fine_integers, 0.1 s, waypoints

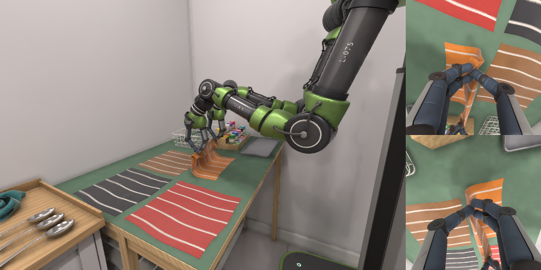R 563 -92 889, 0 0 -100, -99 14 0, 0, tips 0 -7 142, 12 5 144, -12 5 145. L 563 105 889, -1 0 -100, 99 12 -1, 0, tips 0 4 145, 12 -9 146, -12 -8 147. Base. Camera 209 728 1127, 45 -86 -25, -89 -45 -4
56290,-9184,88892,20572,-23725,-29,0,0,-735,14219,1151,506,14425,-1151,508,14471,56305,10520,88898,-20824,-23465,48,0,0,435,14468,1151,-948,14582,-1152,-766,14653,0,0,0

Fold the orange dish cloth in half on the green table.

58876,-9211,86505,20563,-23739,-56,0,0,142,13825,1151,-94,14177,-1151,-251,14142,58871,10583,86553,-20839,-23476,16,79,0,-1682,13200,1151,719,13843,-1152,1131,13774,-5,-11,1
